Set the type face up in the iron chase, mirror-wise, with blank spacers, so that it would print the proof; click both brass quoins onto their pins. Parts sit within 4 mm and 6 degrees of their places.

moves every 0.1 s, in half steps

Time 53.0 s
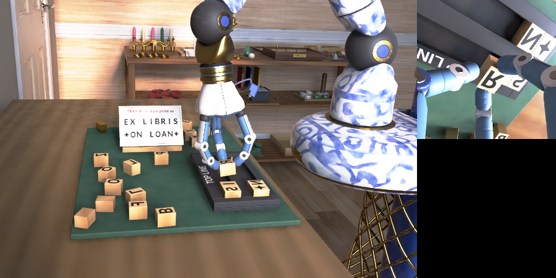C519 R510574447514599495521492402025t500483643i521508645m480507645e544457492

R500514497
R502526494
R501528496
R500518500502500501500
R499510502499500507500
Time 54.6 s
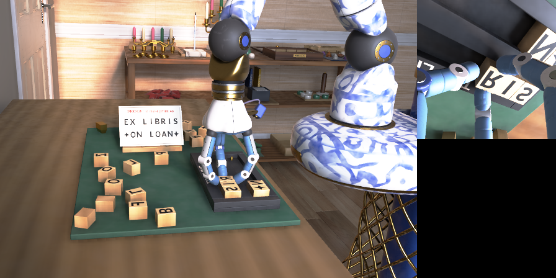C519 R511582445502600493522493403024t500483643i521508645m480506645e545457488

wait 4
Ri491499497m509499497
Rt500498501i493500498m507500498
Rt500493502i498503500m501503500
Rt500489503i503506501m496506501
Rt500490502i505506501m495507501
Ri504506501m496507501
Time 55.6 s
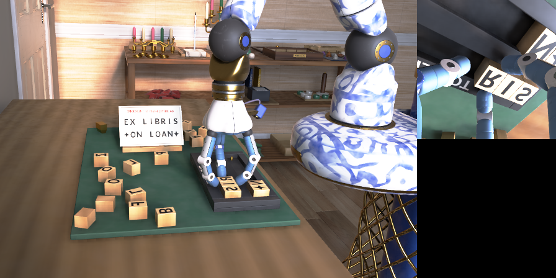C519 R511582445502600493522493403039t500472646i524513646m475512646e545457488

Rm498504501
R499496502i501501500
R500490500
R500478500m501500500
R500468500t500498500i501501500m499501500
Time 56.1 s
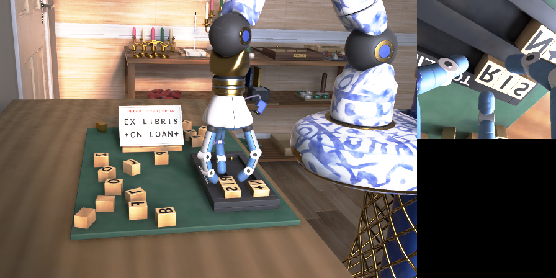C519 R511579445502600493521493403043t500471646i526514646m474515647e546456489

R495470493500516500500
R487478481501538498500
R481486473503558500500
R479490469503572500500
R479492469503578500500
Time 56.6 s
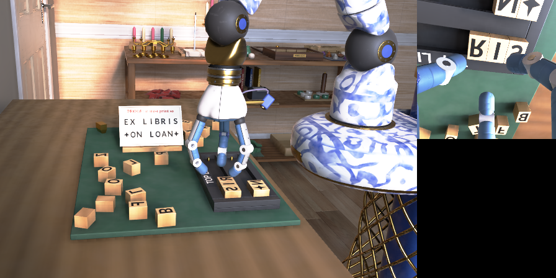C519 R507574439499600494477494403046t500469646i526515646m473516647e550455485

R479494469503580500500
R479494469500580500500
R478494470500578500500
R479496472501578498500
R481498470501580498500
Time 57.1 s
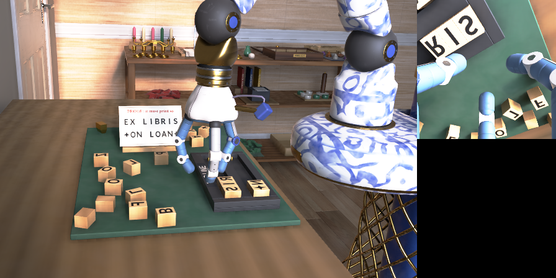C519 R501573431497600497419496442046t500469646i526515646m473516647e551458475

R481496470501580498500
R479498472501578498500
R479498472501578498500
R481500473501578498500
R479500472501580498500
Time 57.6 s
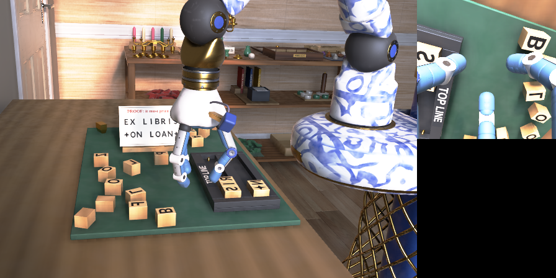C519 R496573424498600500400498509046t500469646i526515646m473516647e551463466

R478500470501580498500
R479502472498578499500
R479502472498578499500
R478502470498578499500
R478504470500580500500
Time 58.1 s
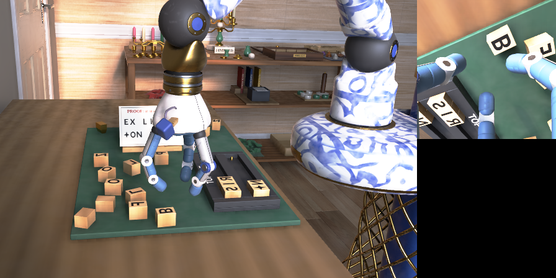C519 R490573416500600501431499572046t500469646i526515646m473516647e550470457

R479506472500574500500
R481506473498566499500
R484506478498550499500
R487506484499534502500
R494504489499518502500
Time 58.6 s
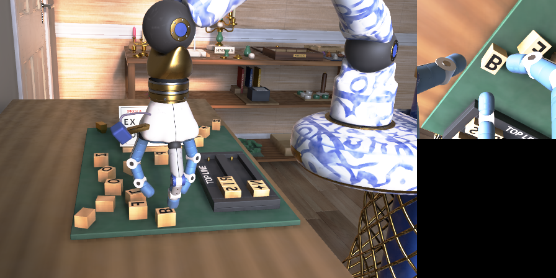C519 R486575411500600500471500596046t500469646i526515646m473516647e548477451

hold
R500500500500502500500
hold
hold
R502512501
R502528501500500503500
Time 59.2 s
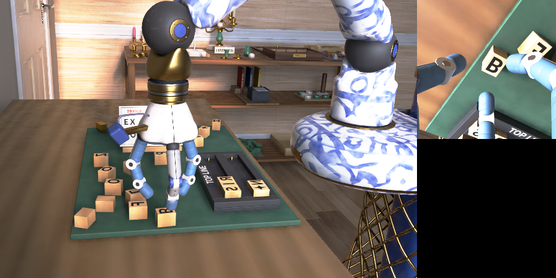C519 R486576410500600500473500596046t500469646i526515646m473516647e548478450

R502538501
R500536500m501499500
R499526502t500506500i495497500m506496499
R499516502t500511500i490494500m511494500
Rt500511500i490494500m510494500
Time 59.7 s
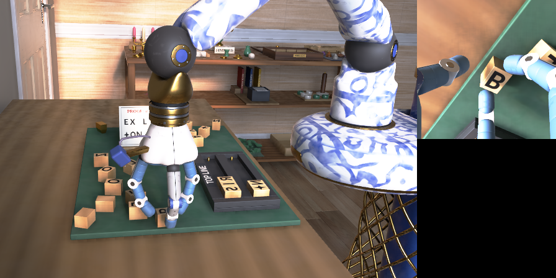C519 R486583411499600500473499596035t500474646i523513647m478513647e547481448

Rt500501500i498499499m502499499
Rt500500498i495498496m506497496
Rt500503497i490496495m510496494
Rm510496495
hold
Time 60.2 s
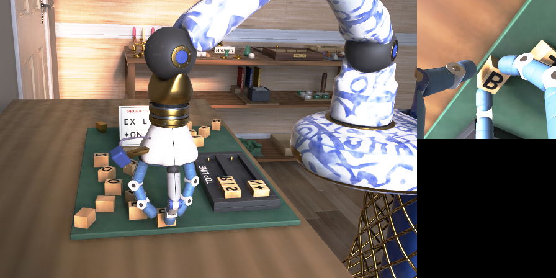C519 R486584411499600500473499596027t500481644i521509645m480509645e547481448

R500492500
R500480500
R500464500
R500454500
R502462501
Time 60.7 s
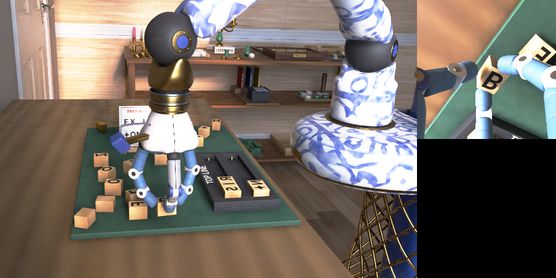C519 R486577410499600500473499596026t500482643i521509645m480508645e548478450

R502480501
hold
hold
hold
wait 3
R503496508500486500500
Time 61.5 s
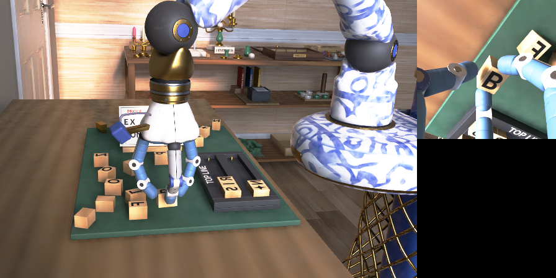C519 R486575411499600500473499596026t500482643i521509645m480508645e549477450

R510492519502468501500
R515490529500450503500
R519490533499438504500
R521490537497426503500
R521492540499422502500
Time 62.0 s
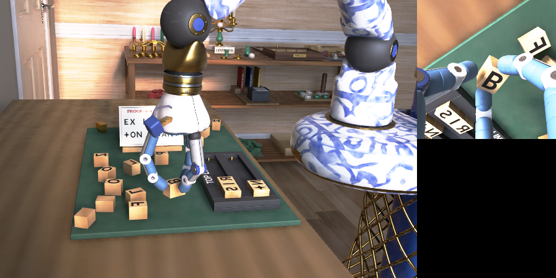C519 R490573418496600499433498574026t500482643i521509645m480508645e551469457

R520494538500418503500
R521496537497416503500
R521496537496418502500
R520496538496418502500
R518498537497418503500
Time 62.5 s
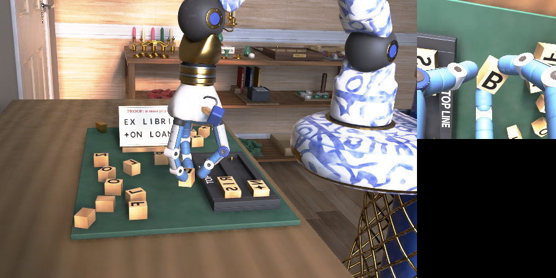C519 R495572427497600494400497509026t500482643i521509645m480508645e551461469

R518498537497418500500
R518498537497418500500
R517500536496418499500
R518500534496418499500
R520500535497418497500
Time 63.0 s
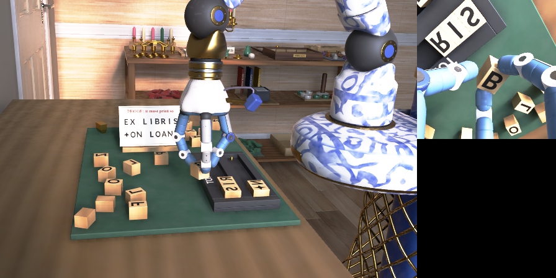C519 R500572436502599490420496440026t500482643i521509645m480508645e549457481

R520502535497418497500
R518504537497418497500
R518504537497418497500
R520504538497418497500
R518508537498426499500
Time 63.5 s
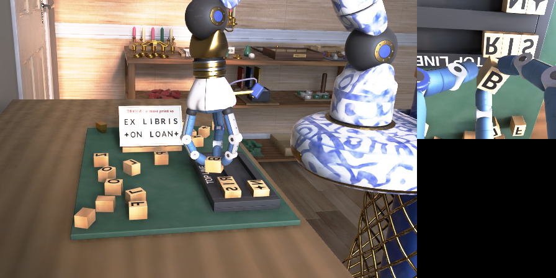C519 R506573446511599492482494402026t500482643i521509645m480508645e546457490

R517508533500436497500
R516508524500452497500
R510506516500468497500
R505504510500484500500
hold
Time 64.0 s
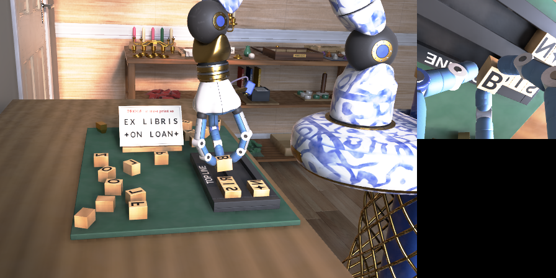C519 R509575452515599497520494402026t500482643i521509645m480508645e545457494

hold
hold
hold
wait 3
R501514496
R501526493497500500500
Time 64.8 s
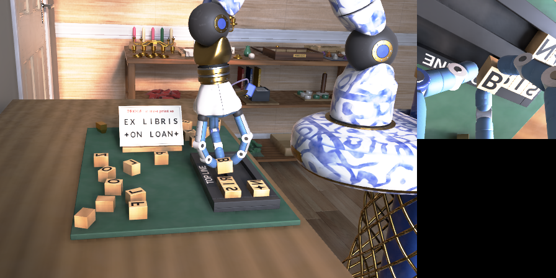C519 R510577451514599497520494402026t500482643i521509645m480508645e544457493

R502528494
R501518498
R500510500499500507500
R497504500497500513500
R502502501497500516500
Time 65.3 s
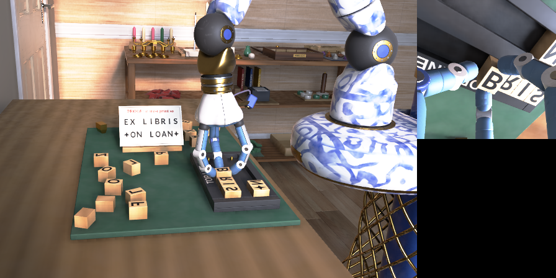C519 R509580451509599494521493402026t500482643i521509645m480508645e543458492

R504502501497500516500
R504504501
R503506500
R501510496
R502508494
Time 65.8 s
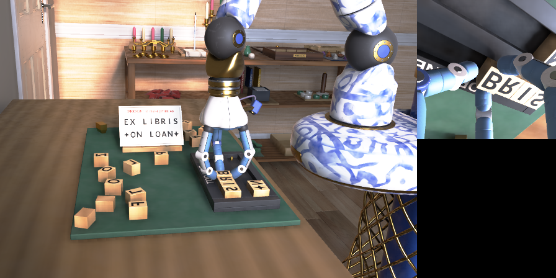C519 R510582450503600493521493403026t500482643i521508645m480507645e545457491

R501504496
hold
hold
R501500498
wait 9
Ri492499497m509499497
Rt500497501i495501498m505501499
Rt500493502i500504500m499504501
Rt500490503i504506502m495506502
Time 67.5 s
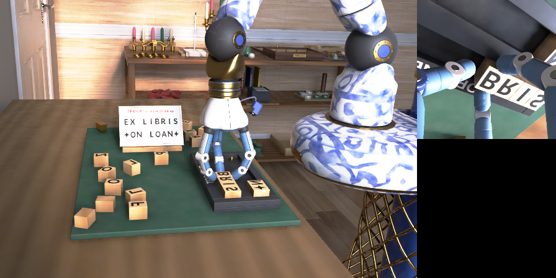C519 R510582450503600493521493403030t500477645i522509645m478508645e545457491

Ri505507502m495507502
Ri504506501m496507501
Ri502503500m499504500
R500494500i500501500m500502500
R500488500
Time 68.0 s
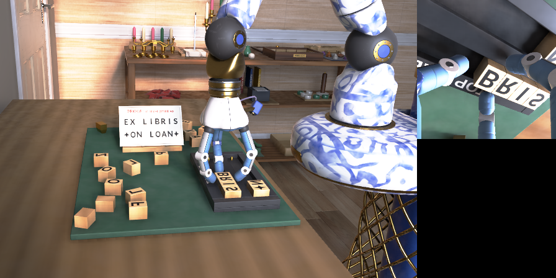C519 R510582450503600494521493403043t500471647i526515647m474515646e545457491

R500476500
R498466506499504502500t500497500i501500500m499500500
R485456527502516501500
R470452556503530500500t500498500
R455452583503540500500
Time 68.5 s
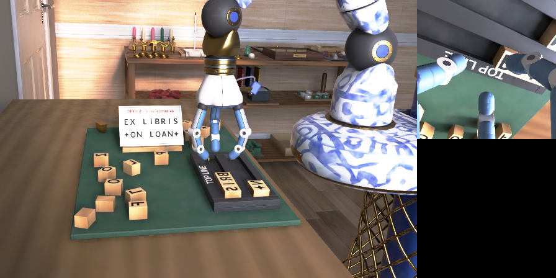C519 R506572458501600494507494400045t500469647i526515647m474515646e551453495

R444454602503542500500
R438460612503542500500
R438466615503542500500
R436470617503542500500
R438474615503540500500
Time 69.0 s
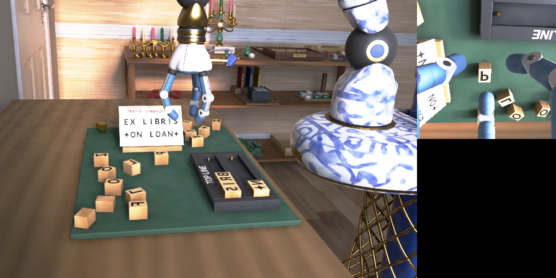C519 R490562487500600495469495405045t500469647i526515647m474515646e554450504

R435480618504540501500
R436484617504540501500
R436492617504542498500
R435500615504542498500
R435514615503542500500
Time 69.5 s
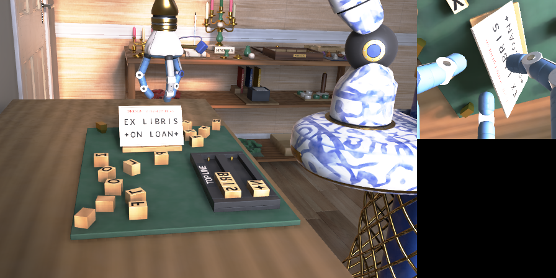C519 R474560518500600498437499423045t500469647i526515647m473515646e546456513

R440530609503542500500
R450550592503538500500
R462564565503532500500
R479560537502522501500
R491546513502512501500
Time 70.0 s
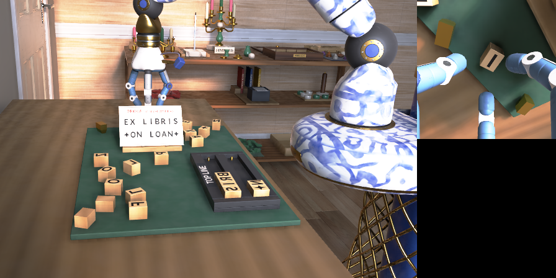C519 R464573536501600499418500443045t500469647i526515647m473515646e533468520

R497524503
hold
R501500498502500501500
hold
hold
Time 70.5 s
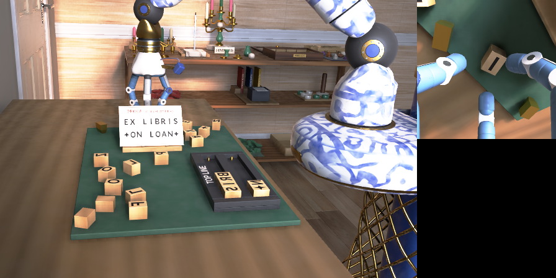C519 R464575536500600500417500444045t500469647i526515647m473515646e532469520

R500518500500498500500
R500536500500496500500
R501540498
R500534500t500503500i497499500m502499500
R503522500t500508500i492496500m507496500
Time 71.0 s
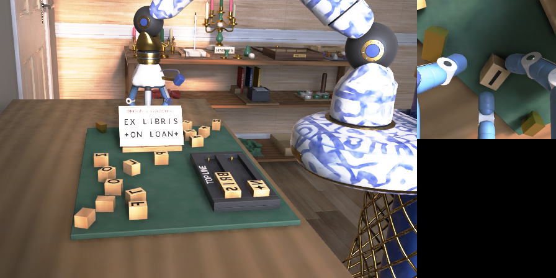C519 R464583536500600500418500443043t500471647i525515647m474515646e529473521

R500512500t500512500i490494500m510494500
Rt500502499i497498499m503499499
Rt500503498i494497497m506497497
Rt500504497i490495495m510496495
Rt500506498i490495495m510495496
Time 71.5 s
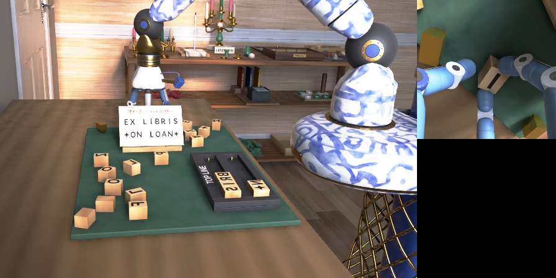C519 R464584536500600500418500443028t500480644i520509646m479510646e529473521

hold
R500498500
R500490500
R500476500
R502460501
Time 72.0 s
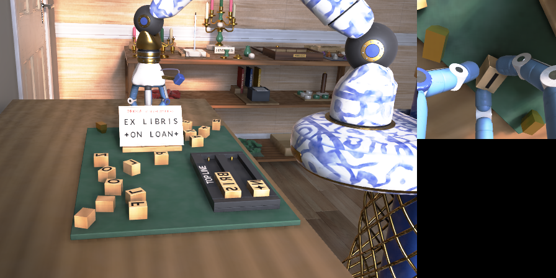C519 R464580536500600500418500443025t500483644i520508645m479508645e529472521

R502452501
R500466500
hold
hold
hold
hold
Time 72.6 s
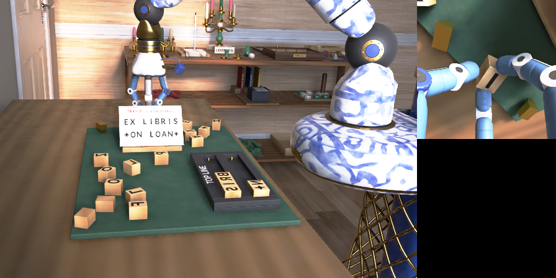C519 R464575536500600500418500443025t500483644i520508645m479508645e532469520

hold
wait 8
R500476500498496499500
R503450497498492499500
R508424488497484500500
R516414472497474500500
